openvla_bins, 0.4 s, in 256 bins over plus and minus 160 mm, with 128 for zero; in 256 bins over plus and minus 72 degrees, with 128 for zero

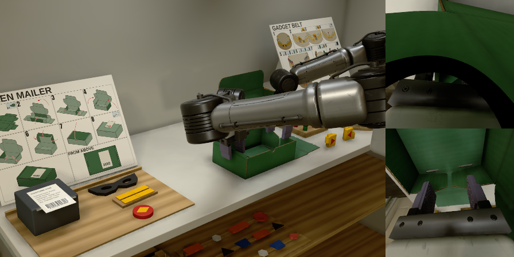R 288 10 1564, -3 92 39, -65 -31 69, 58. L 126 70 1450, 9 88 46, 77 -35 53, 47. Base. Camera 673, 2 -93 -38

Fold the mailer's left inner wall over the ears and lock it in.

128 128 128 128 128 128 162 124 138 129 120 124 137 84 128 128 128
